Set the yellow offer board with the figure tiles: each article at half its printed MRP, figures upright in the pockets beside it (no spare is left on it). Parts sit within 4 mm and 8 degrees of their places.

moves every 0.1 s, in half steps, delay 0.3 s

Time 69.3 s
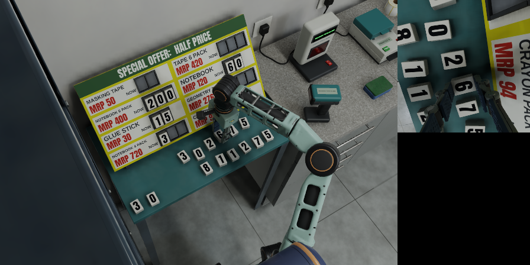C561 R525823431500600500444500583041e592758374

R429460467543504526500
R419468464543504529500e525456431
R417476465543504529500e514460434
R416484469542502528500
R415490475542502528500
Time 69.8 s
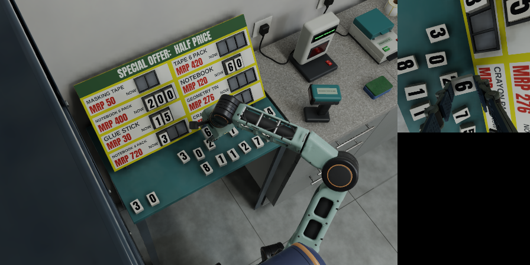C561 R511811425484593531450465579041e598746360

R424502489537502528500
R437514497531502522500
R463514505515500513500
R485508506504498505500
R500504509
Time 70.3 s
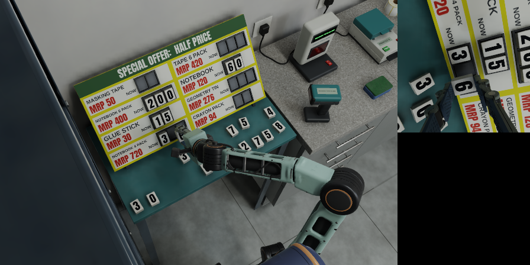C561 R490809419465568564466427559041e591732341

hold
hold
hold
R496506507
R491512511
R492514514499498502500
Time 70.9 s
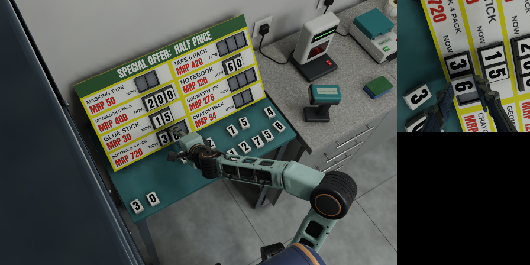C561 R486811420462564566468423556041e584729337

R494510510
R498508508500500500500
R498504503501500498510
R499502502500500500509
hold
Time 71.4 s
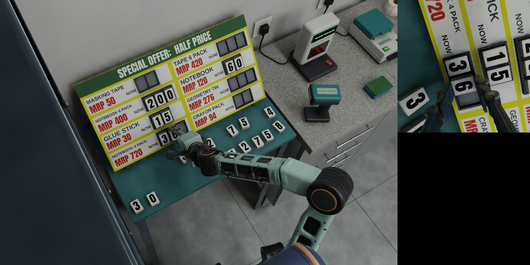C561 R485813422461564566468423556041e583730340

hold
hold
hold
R506488490
R512478475498500499500e516492472
R507472451486502492500e525500491
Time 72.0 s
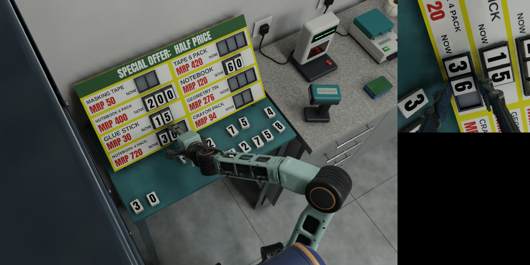C561 R484814423461564566468423556050e582730341

R493476430472502484500e524512523
R475486406463500477500e498516540
R463498390457498474500
R453506384453498474500
R449514387451500473500
